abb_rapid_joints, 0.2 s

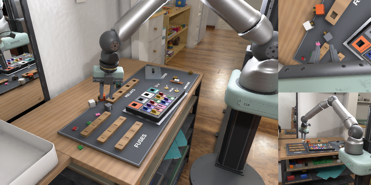R joints 76 48 29 88 -37 46 -70, 364 -526 94, 2 -16 -99, -63 77 -13, 26. Torso joints 481. Base. Camera 948 -71 521, -77 -41 -49, -47 88 0
MoveAbsJ [76.3,48.0,29.3,87.6,-36.8,45.7,-70.5], vmax, fine, tool0;
g_MoveTo 25.9;
Set_torso [480.8];
Set_base [0.0,0.0,0.0];

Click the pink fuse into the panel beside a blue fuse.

MoveAbsJ [70.8,54.3,27.0,77.9,-40.7,51.7,-74.8], vmax, fine, tool0;
Set_base [-0.1,0.0,0.0];
